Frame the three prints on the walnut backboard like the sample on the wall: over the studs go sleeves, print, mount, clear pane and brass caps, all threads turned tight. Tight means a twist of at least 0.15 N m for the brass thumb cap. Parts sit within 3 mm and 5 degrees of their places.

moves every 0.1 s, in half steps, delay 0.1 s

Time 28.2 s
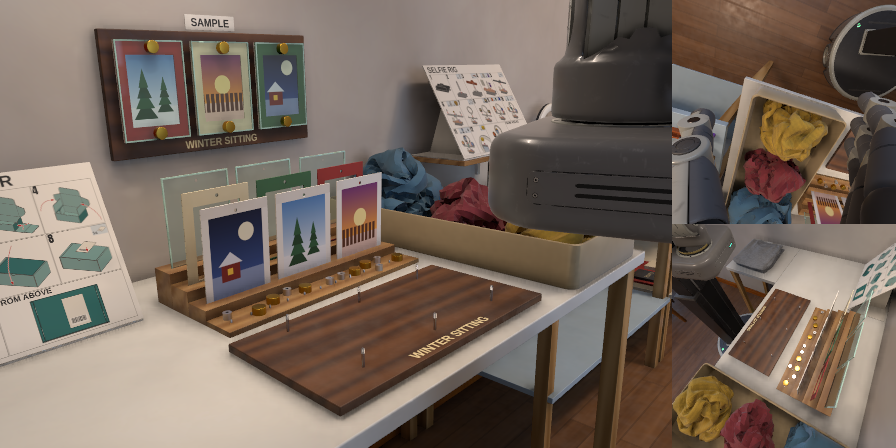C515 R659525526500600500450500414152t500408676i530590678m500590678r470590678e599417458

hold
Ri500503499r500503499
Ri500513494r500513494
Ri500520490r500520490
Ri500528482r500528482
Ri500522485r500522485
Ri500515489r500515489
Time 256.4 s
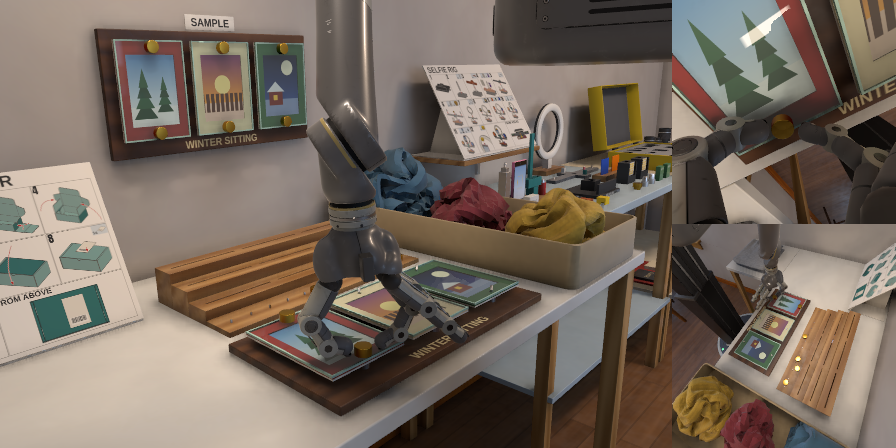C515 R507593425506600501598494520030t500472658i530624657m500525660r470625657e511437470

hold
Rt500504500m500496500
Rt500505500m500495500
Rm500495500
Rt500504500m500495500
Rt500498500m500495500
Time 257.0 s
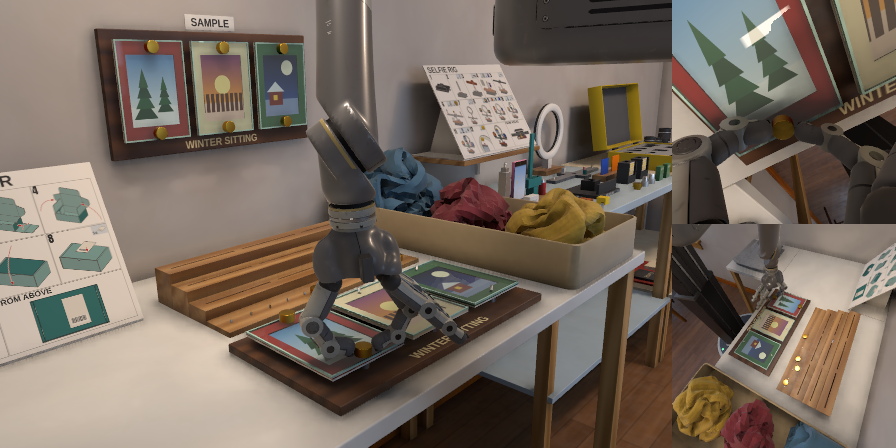C515 R507593425506600502598494520021t500476658i530624657m500520661r470625657e511437470

Rt500501499i500500501m500495498r500499501
Rt500507496i500496504m500487493r500496504
Rt500514492i500493506m500480487r500493506
Rt500514492i500493506m500479487r500491507
R498500500500510500500t500515493i500492506m500478489r500490507e509504511
R498500500500524500500i500492506r500493505
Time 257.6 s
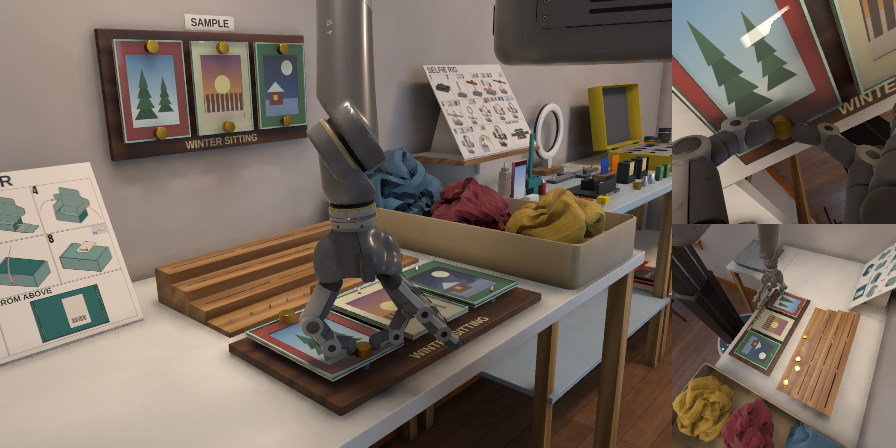C515 R507593425506600501598494517017t500477657i530617663m500518659r470611668e512437471

R498500500498552500500i500492506m500478488
R500502498500578500500i500492505m500477487r500501499
R500504496500590500500i500492505e547530542
R500504496500586500500i500492505
R498504498500554500500i500492504r500504498
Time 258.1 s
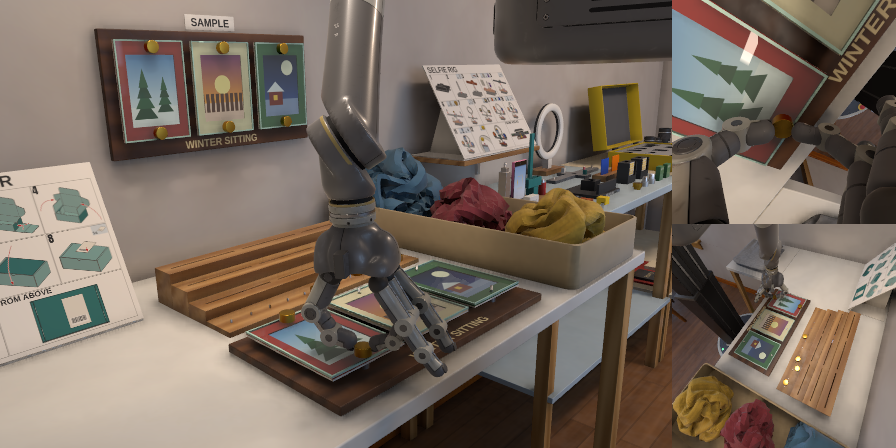C515 R507592425505600497588494452016t500478657i530605672m500518659r470603673e522441479

R498506498500520500500t500511494m500480489
Rt500509496i500498501m500483492r500505496
Rt500507497m500487494r500505497
R498506498498504500500t500504498i500504498m500490496r500503498
R498506496500512500500t500502499i500506496m500494498r500501499
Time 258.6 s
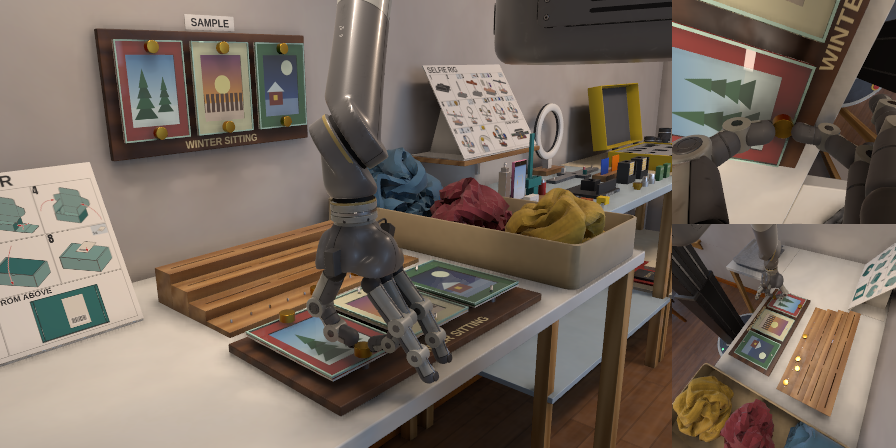C515 R507592425505600496583494445016t500478657i530601674m500518659r470610669e523442480

R498506496500522500500t500501500i500509494m500496499r500504497
R498506496500532500500i500510494r500505496e521522516
R496506498500538500500i500509494
R498506498500526500500i500506496
R498506500500510500500i500504497r500502498
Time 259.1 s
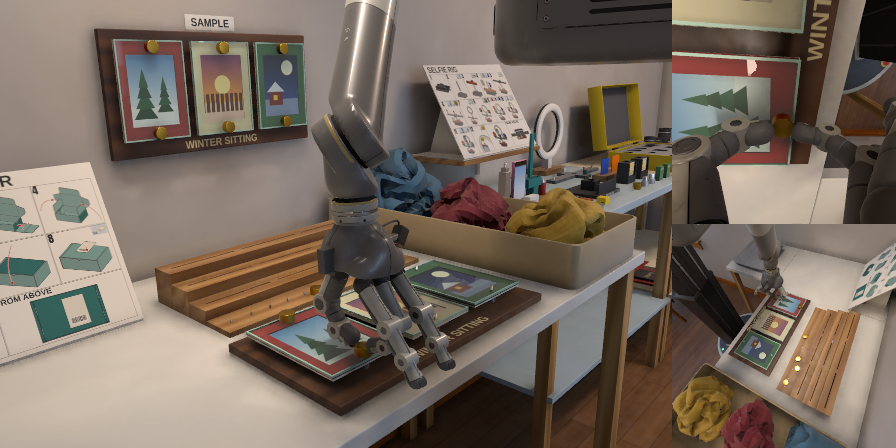C515 R507592425504600496567494426018t500477657i530613666m500518659r470614665e527445483

hold
R500506500
Rm500497499
Rt500501500m500499500
R500504500t500499500i500499500m500501500r500499501
R500502500t500498500m500502500
Rt500496500m500503500
R500500500
Rt500498500i500501500m500503500r500501500
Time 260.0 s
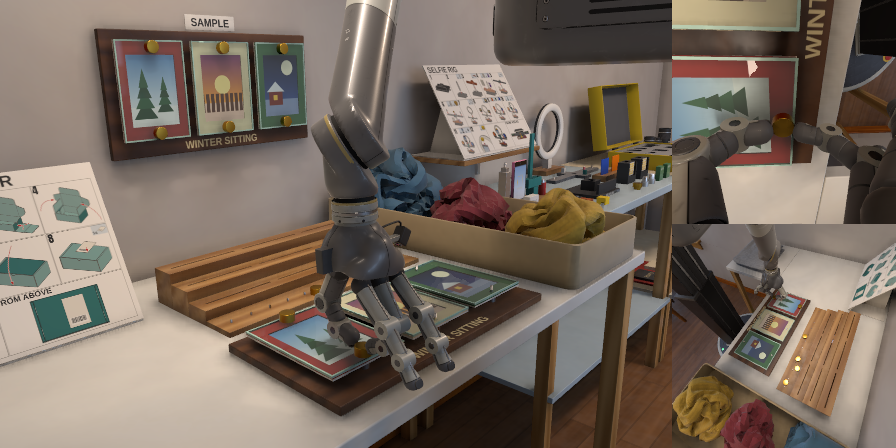C515 R507593425504600496566494425022t500475657i530614665m500521659r470615665e528445483

Rt500499501i500505497m500502501r500505496
Rt500500501i500506496m500502501r500507495
Rt500498501i500507494m500503501
R500494500500498500500i500506495r500509492
R500488500500490500500r500505496
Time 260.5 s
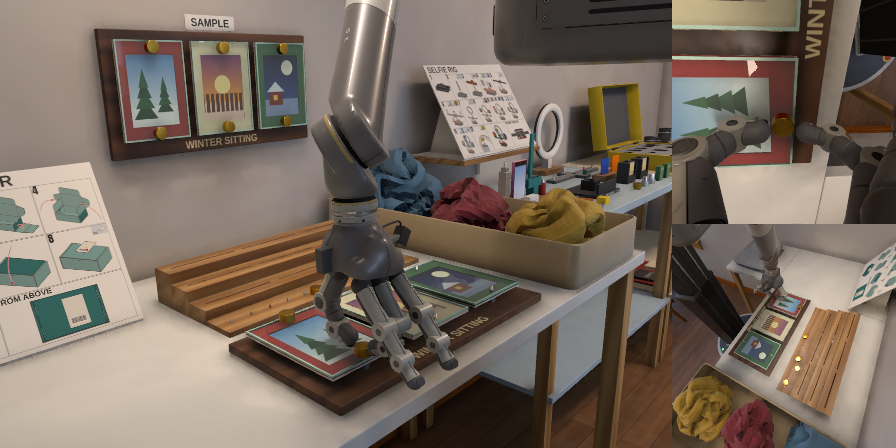C515 R507592425504600496566494425028t500473657i530621660m500524660r470619662e527444483

R500490500500466500500r500505496
R500494500500440500500i500501499
R500496500500424500500e466478473
R500498502500416500500
R502500500500414500500r500502498
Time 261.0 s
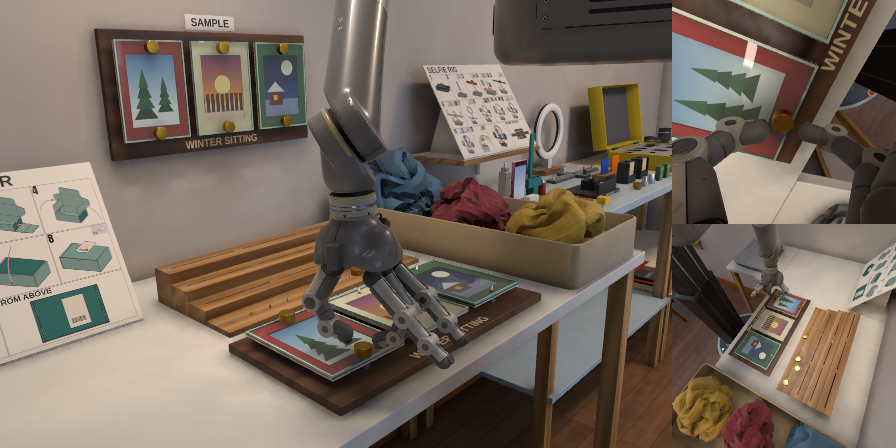C515 R507590425505600498594494467030t500472658i530624657m500525660r470623658e520438477

R500502500500420500500
R500506500500444498500e474494478
R500510500500470498500
R502512500500488500500
R500512500
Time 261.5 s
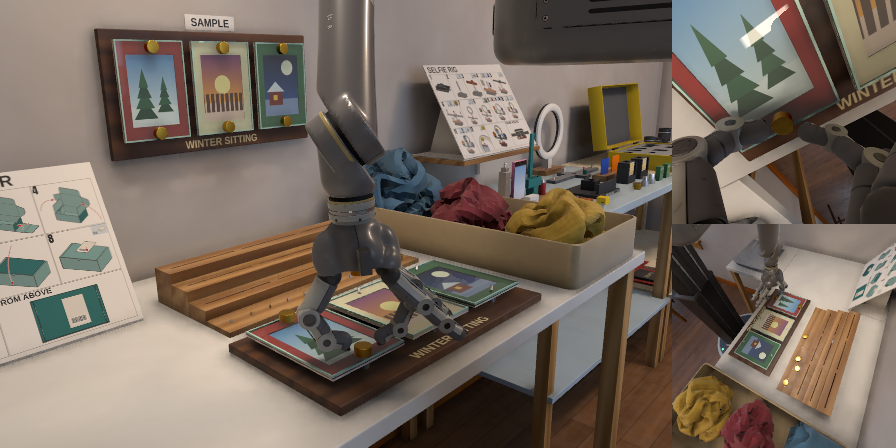C515 R507592425506600501598494520030t500472658i530624657m500525660r470623659e513437471

hold
R500502500
R500500500500500500500
hold
Rt500504500m500496500r500502498
Rt500505500m500495500
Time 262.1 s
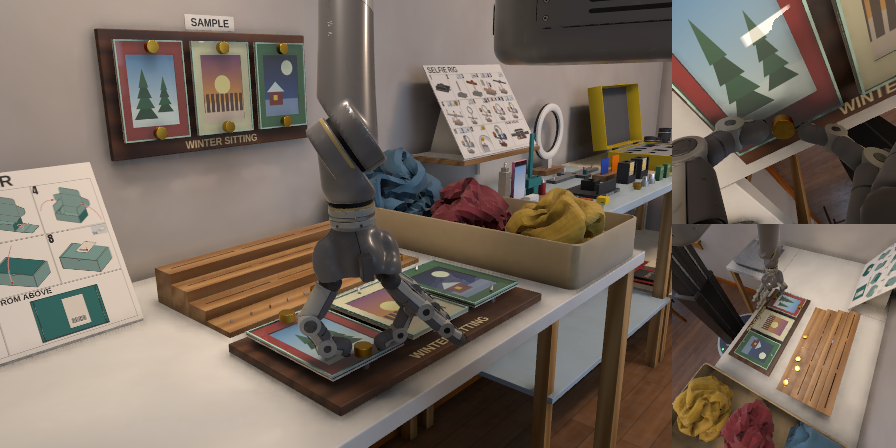C515 R507593425506600501598494520029t500472658i530624657m500525660r470623659e513438471

Rm500495500
Rt500504500m500495500
Rt500499500m500499500
Rt500503498i500497503m500492496r500501499
Rt500509495i500494505m500483491r500498502
Rt500514492i500493506m500477486r500494505
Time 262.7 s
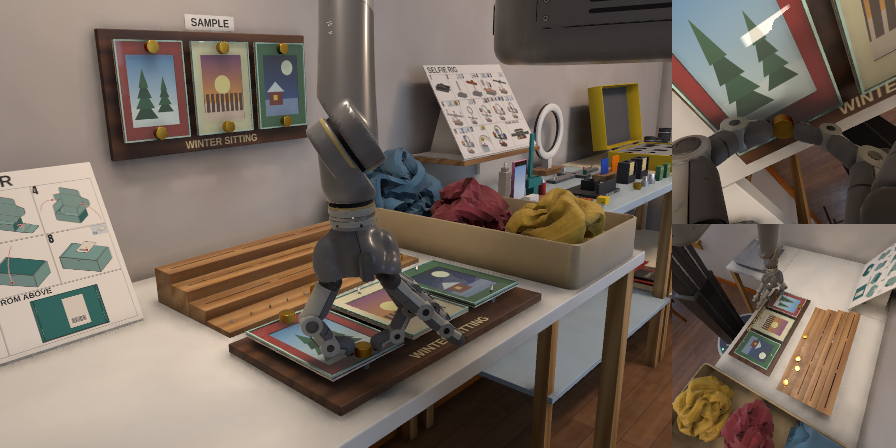C515 R507593425506600501598494520018t500477657i530622659m500518659r470621661e513438472

R500500500500502500500i500492506m500479488r500492506
R498502502500510500500t500512495i500492506m500482491r500492506
R498502502500522500500i500492506
R500502500500550500500i500492505m500481491r500499500
R500504500500572500500t500512494i500492505m500479489r500501499
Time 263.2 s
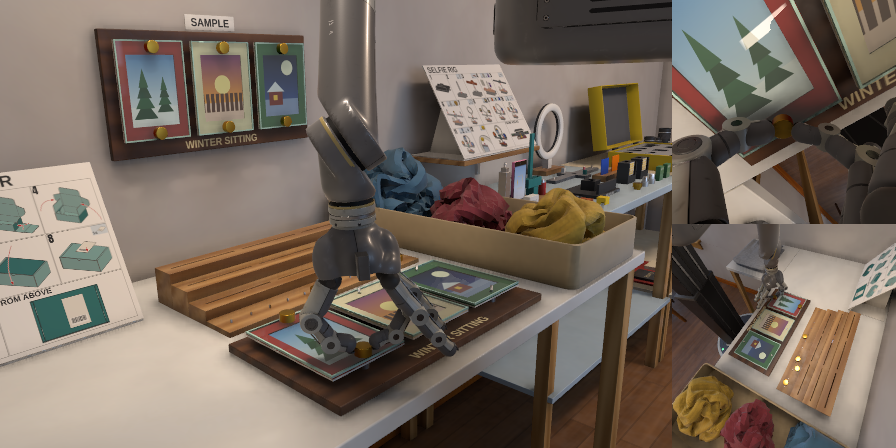C515 R507593425506600500600494500017t500478657i530611668m500518659r470608670e515438474

R500504500500552500500i500492505r500502499
R500504496500520500500t500513493i500492505m500477487r500503498
Ri500492504e504510504
Ri500493503r500501499
Ri500495502r500499501
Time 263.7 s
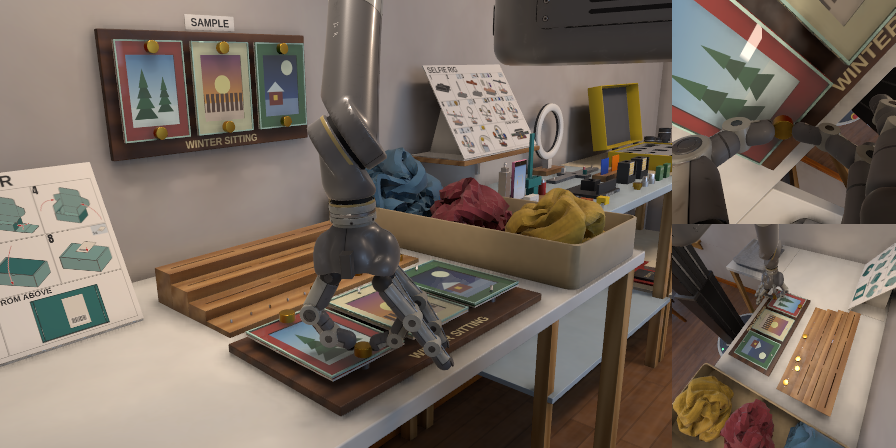C515 R507592426506600499597494478017t500478657i530598674m500519660r470608670e519440477

R498506496500504500500i500496502r500497502
R498506496500512500500
R498504496500522500500r500499501
R498504496500534500500
R498506496500540500500
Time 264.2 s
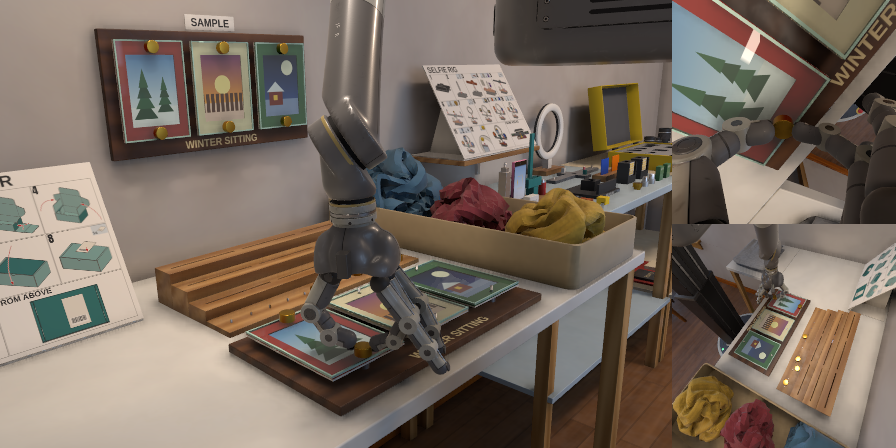C515 R507592426505600498593494464017t500478657i530595676m500519660r470607671e520441478

R498506496498526500500r500501499e515516513
R498506498
R498506498500504500500
hold
hold
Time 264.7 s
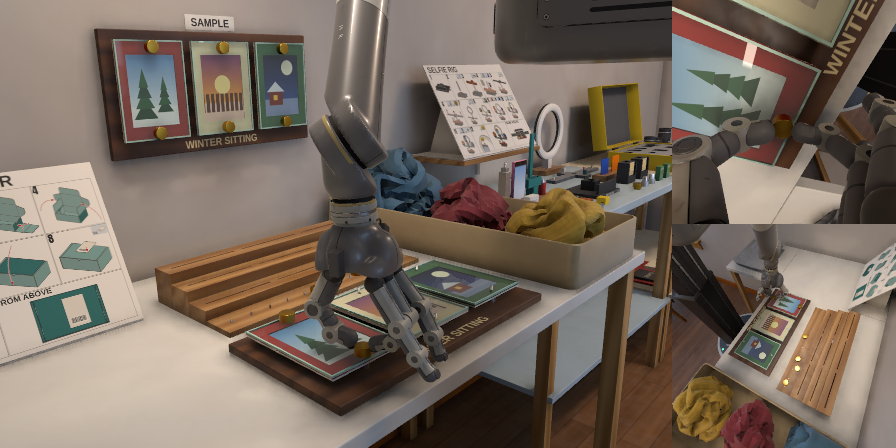C515 R507592425505600497588494453017t500478657i530594676m500518659r470603673e523442480

R498506498500510500500
R498506498500522500500
R498506498500534500500
R498506498500540500500t500512494m500479489
R498506498500526498500t500509496i500502499m500482491r500506496
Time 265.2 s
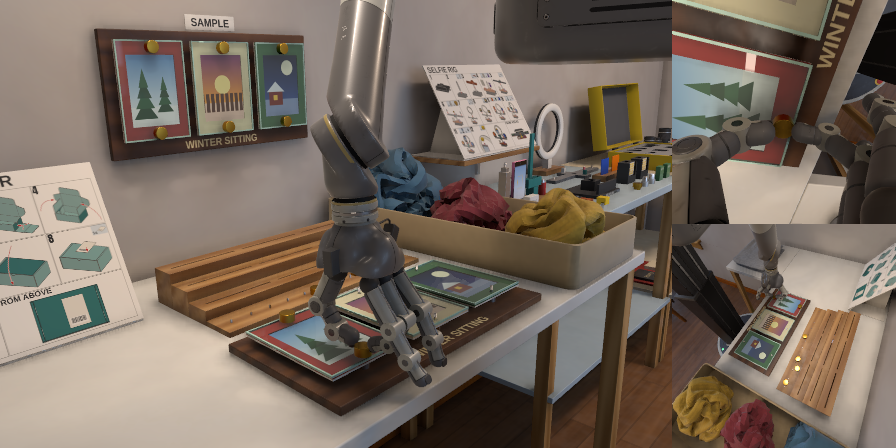C515 R507592425504600496576495435016t500479656i530594676m500518659r470603673e526443482

R498506498498510498500t500507497i500505498m500486493r500507495
Ri500507497r500508494
R498506498500504500500
Ri500505497r500508494e506516504
hold
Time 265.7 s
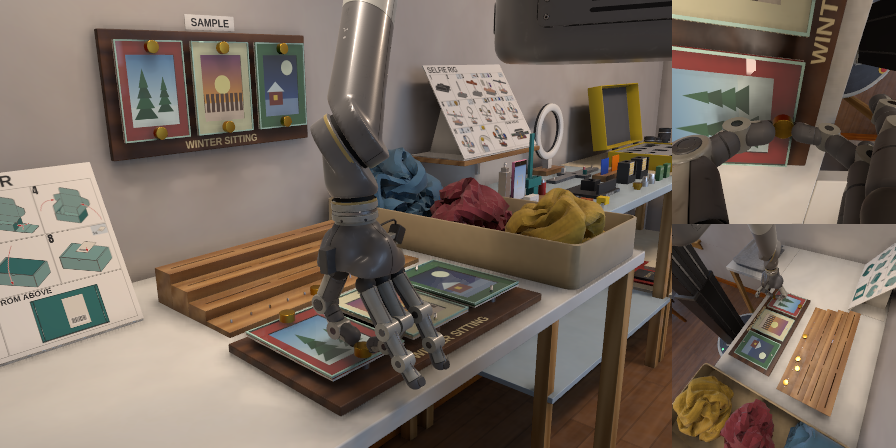C515 R507592425505600496573494432016t500478656i530601673m500518659r470605672e526444483

hold
R498506498500512500500
R498506496500522500500
R496506496498534500500
R496506498498540500500t500508497m500484492
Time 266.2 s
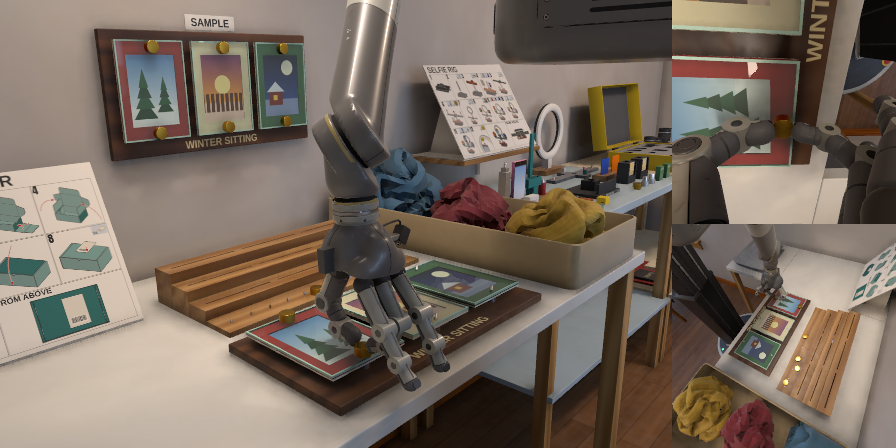C515 R507592425504600495563494422017t500478656i530603672m500518659r470606671e529445484

R496506498500528500500
Rt500509496i500499501m500482491r500506496
hold
Rt500510495i500498501m500481490r500505497
R500508500500504500500
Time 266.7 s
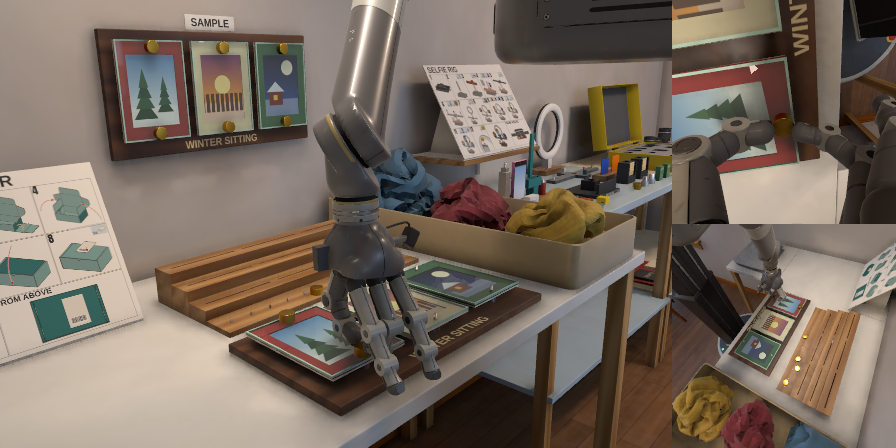C515 R507592425503600495553494416018t500478656i530603673m500519659r470610669e530446485

R498508500500512500500t500511495i500497501m500480489r500501499
R498506500500522498500
R500506500500534498500t500512494i500497501m500478488r500498501
R500508500498540500500t500513494i500497501r500496503e529522516
R500506500498526500500i500497502m500477487r500494504e523522512
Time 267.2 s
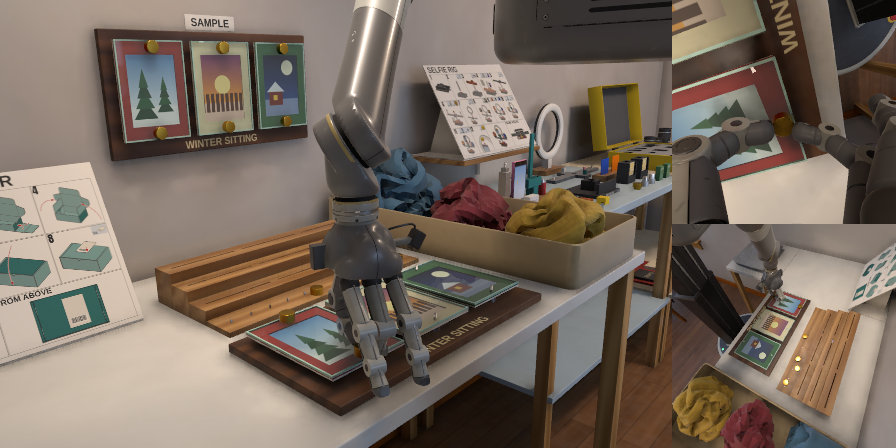C515 R506592425502600494533494406017t500478656i530598674m500518659r470609669e534448487

R502506500500510500500
Ri500498501r500499500
Ri500498501r500499500
Rr500499501
R500508500500506500500r500495502
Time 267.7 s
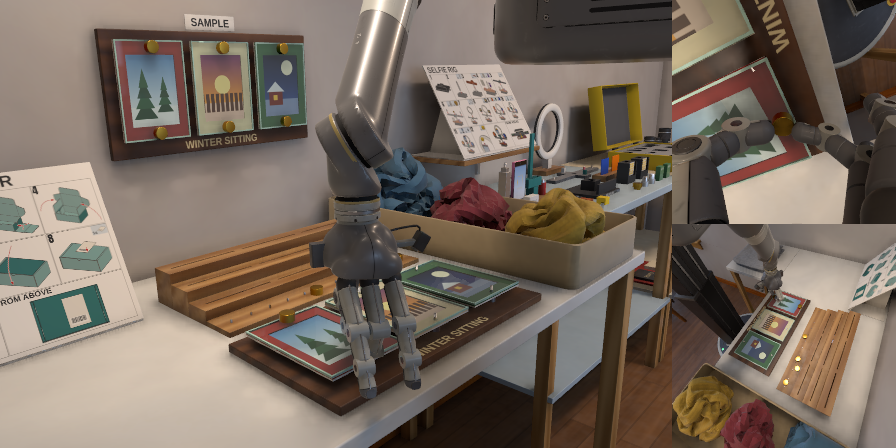C515 R506592425501600494530494405017t500478657i530595676m500518659r470605672e535449488

R500510500500510500500r500496502
R500510500498518500500i500499500r500500499
R500510500498526498500r500497501
R502510500500530498500
R502510500500528500500t500512495m500479489r500494503
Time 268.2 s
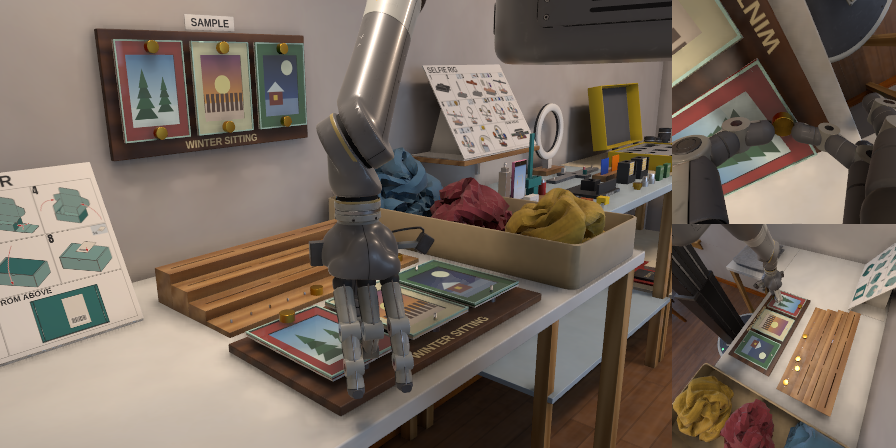C515 R506592425501600494513494401017t500478656i530594676m500518659r470600674e537451489

R500510500500518500500t500510496i500502499m500482491r500497501
Rt500507498i500505498m500486493r500501499
Rt500505499i500508497m500489495r500505497
Rt500502501i500510495m500493498r500509496
Rt500501501i500506497m500496499r500506497
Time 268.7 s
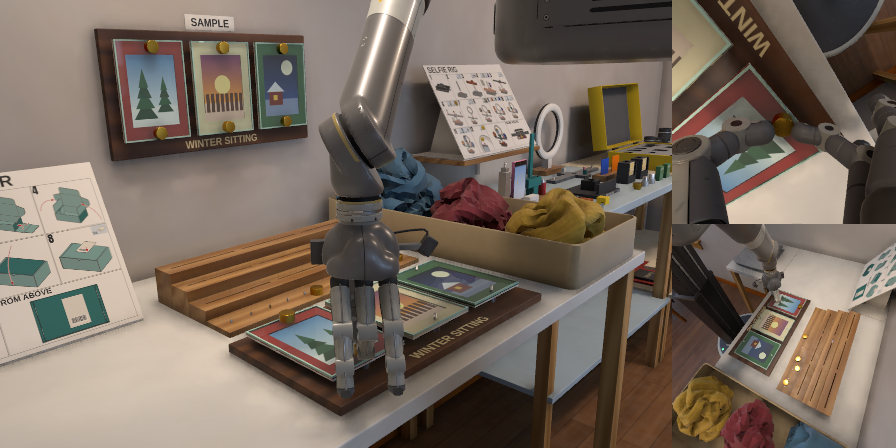C515 R506592425500600494506494400017t500478656i530602673m500518659r470601673e538452489

R500508500i500498501m500498500r500499501
R500504500t500499500i500493503m500501500r500493503
R500502500t500498500m500502500r500494503
Rt500496500m500503500
hold
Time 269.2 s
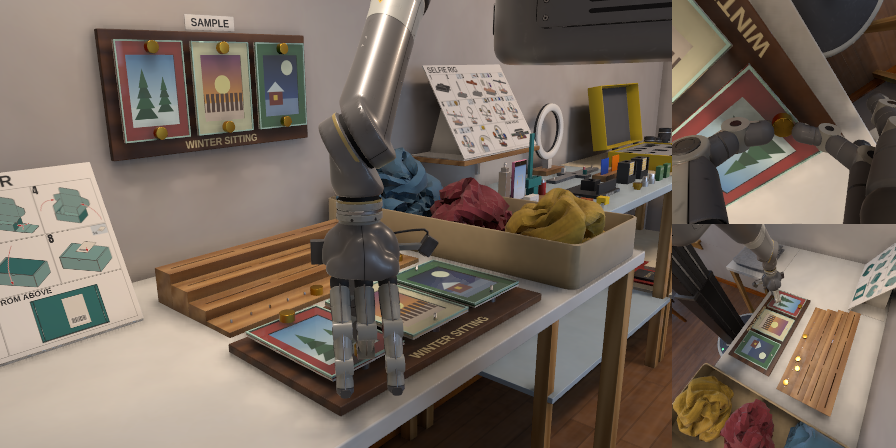C515 R506592425500600494505494400020t500476656i530597675m500519659r470598675e538452489

R500500500t500499500
Rt500499501i500512494m500503501r500512493
Ri500519489r500518489
Rt500498502m500504501r500519488
R500494500t500498501i500514490r500515489
R500490500500492500500i500511492r500510492
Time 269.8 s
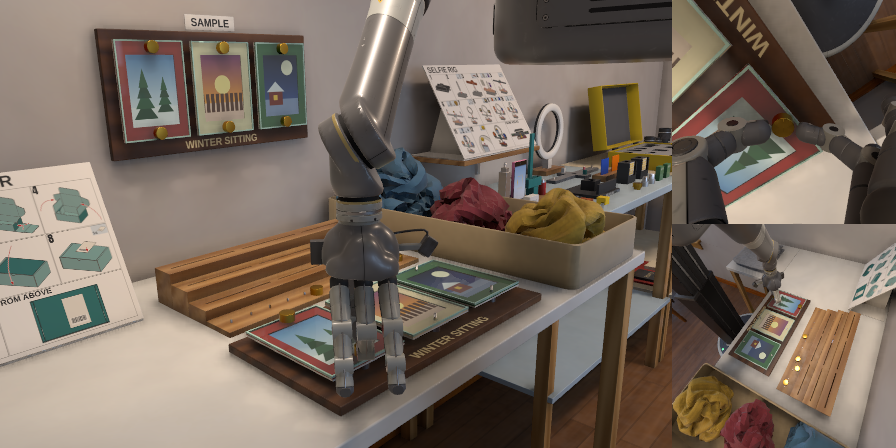C515 R506592425500600494505494400027t500474657i530614665m500524660r470616664e538451489

R500490500500468500500i500509493r500507495e486482493
R500492500500442500500r500504497e473474486
R500496500500424500500e461472479
R500498500502416500500i500502498
R500500500500412500500
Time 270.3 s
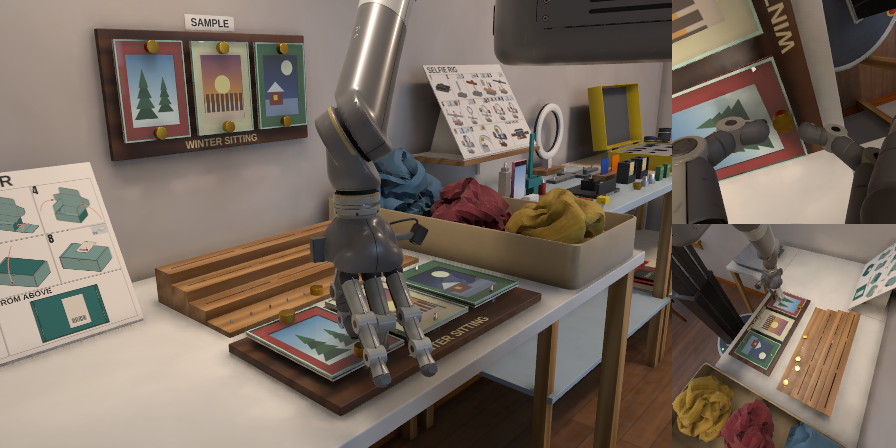C515 R506590425503600495551494414029t500473657i530622659m500525660r470625657e530444485

R502502500498418498500e456476471
R500506500500442498500
R500510500500466500500
R500512500500484500500
R500512500
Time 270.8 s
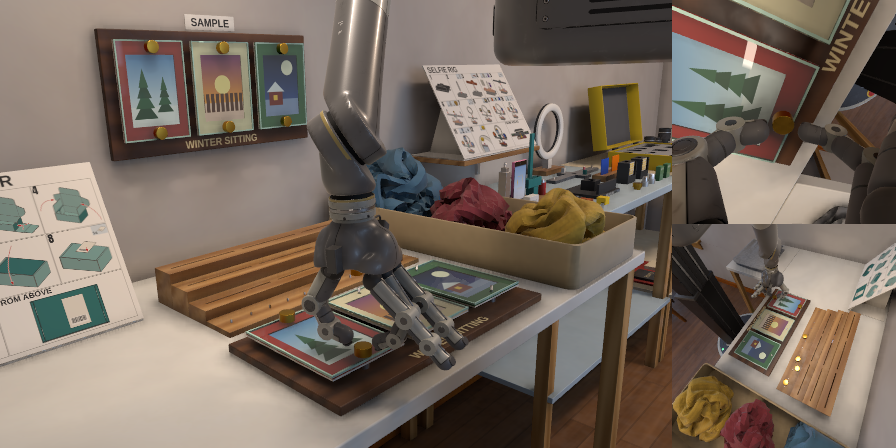C515 R507592425505600497589494456029t500472657i530622659m500525660r470625657e522442480

R500508500
hold
hold
R500500500500502500500t500504500i500502498m500496500
R500500500500504500500t500505500m500495500
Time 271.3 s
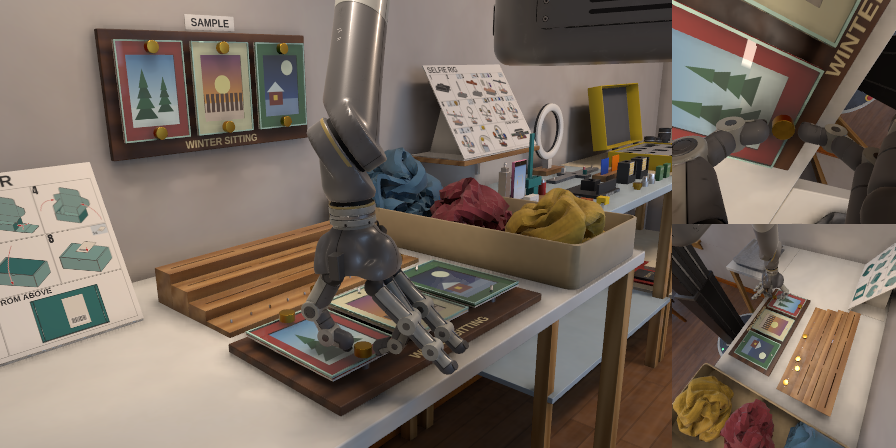C515 R507593425506600497589494455028t500473657i530622659m500525660r470625657e522443480

R500502500500506500500
R500504500500506500500t500504500i500503497m500495500
R500504500500506500500t500500499i500503497m500496498
R500504500500512500500t500506497i500499500m500487494r500496503
R500504500500534500500t500511494i500496503m500479488r500493506e527518520
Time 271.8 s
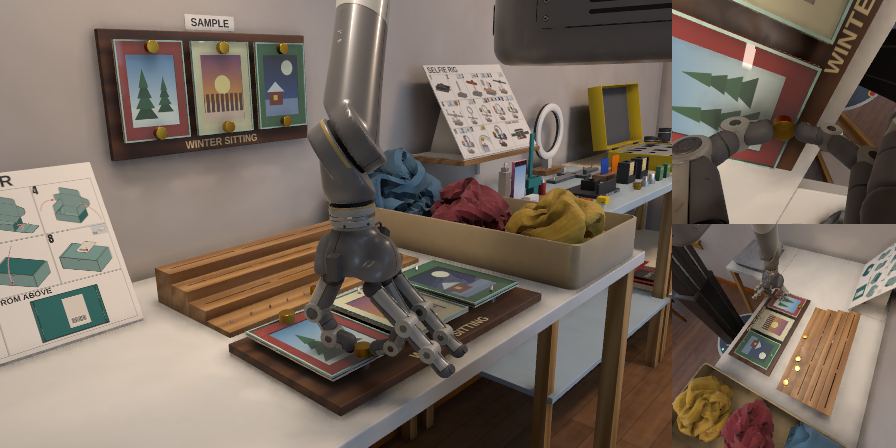C515 R507594425506600497586494449020t500476657i530620661m500520659r470624658e523444480

R500502500500556500500t500513494i500494505m500478488r500493506
R500502500500566500500t500514494i500495504m500478488r500492506
R498502500500564500500i500496503r500492506
R500504500500540500500i500496503r500492506
Rt500514493r500492505
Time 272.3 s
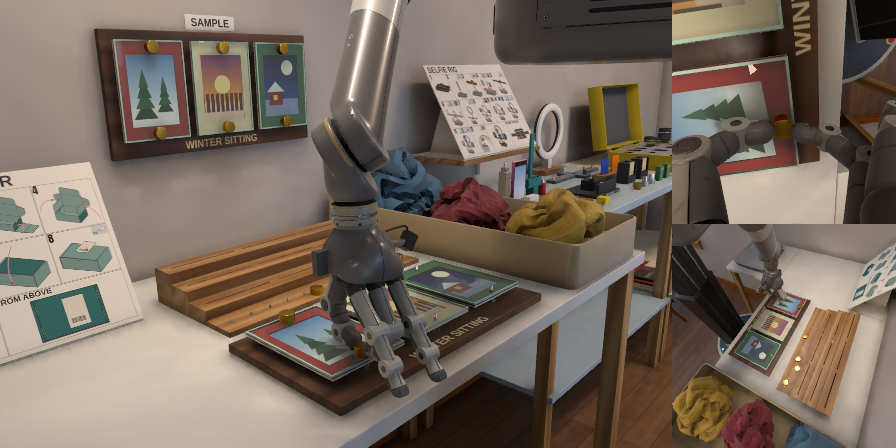C515 R506593425503600495551494414018t500477657i530611668m500518658r470612667e531448485

R502504502500504500500i500497502r500492505
Rr500493504
Rr500492504
Rt500511495m500483493r500495502
R502500502t500504498m500494498r500501499
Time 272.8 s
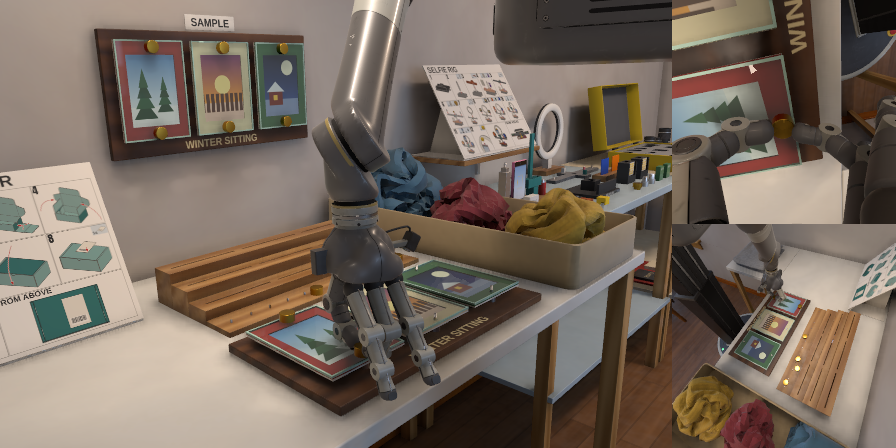C515 R506593425503600495550494414018t500477657i530608670m500518658r470600674e531448486

R502494502t500499500m500501500r500505497
R502494502t500498500m500502500e510500505
Rt500496500m500503500r500503499e508500505
Rt500497500
R500498500i500504497m500502500r500505497
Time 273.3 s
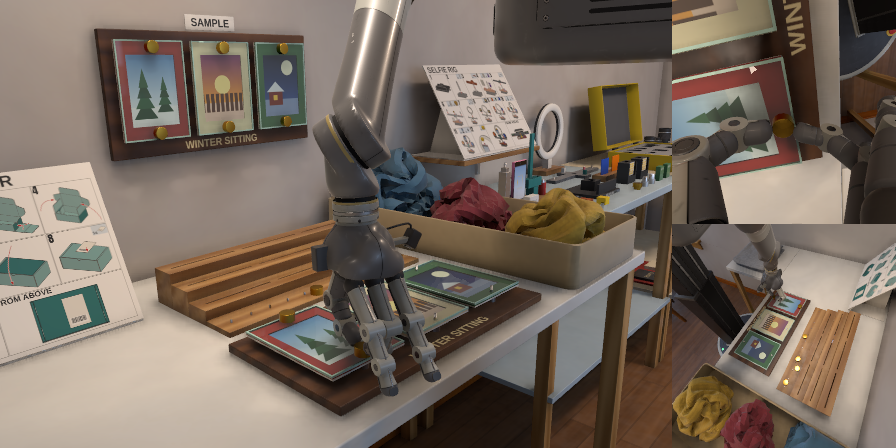C515 R507592425503600495549494413023t500474657i530608670m500521659r470606671e532448486

Ri500510493m500502501r500511492
Rt500500501i500513490m500502501r500514490
Rr500513490
R500496500i500508493r500509493
R500488502500498500500
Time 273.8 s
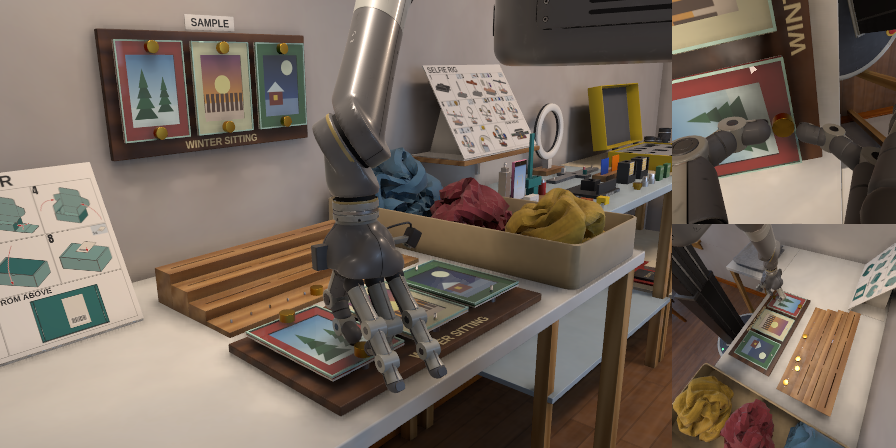C515 R507592425503600495549494413026t500474658i530621660m500523660r470621660e532447486

R497472516500486500500i500504497
R492462531502470500500r500501499
R486472551502454500500e486434479
R483488565502442498500e484444479
R481494571502436498500i500502498
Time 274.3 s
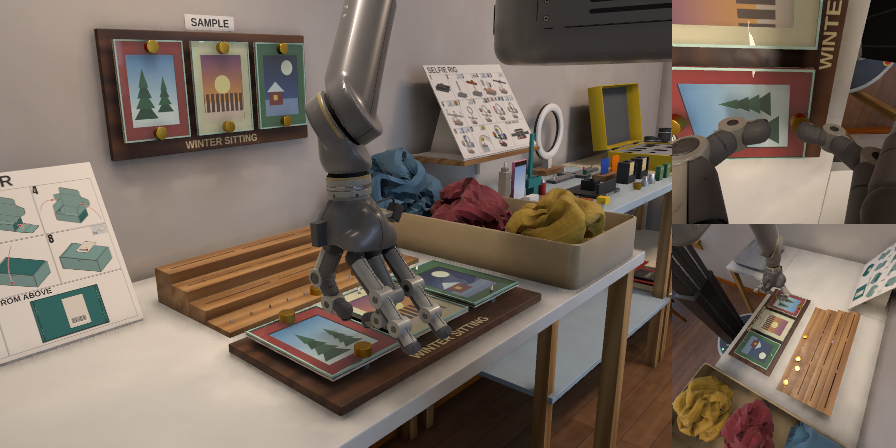C515 R504585436505600497575495434026t500474658i530623659m500523660r470624657e530433482

R483498569502438498500
R483498569502438498500e502482496
R483500567500438498500e506492500
R483500569500438496500e514498507
R483500569502438496500e534516523
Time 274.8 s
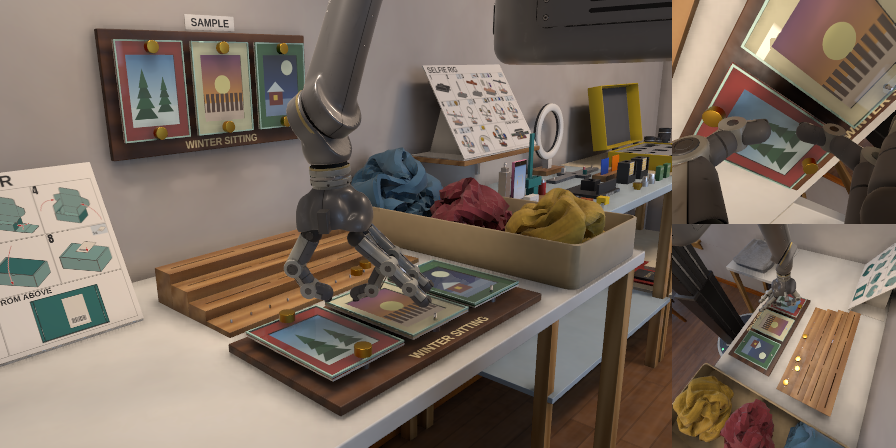C515 R499585455507600502599493489026t500474658i530623659m500523660r470624657e531428481

R483500569502438496500e540522527
R485500571500436496500e533518520
R483500573500436494500e521516514
R478500577500436494500e521518514
R477500589498436494500e525524516
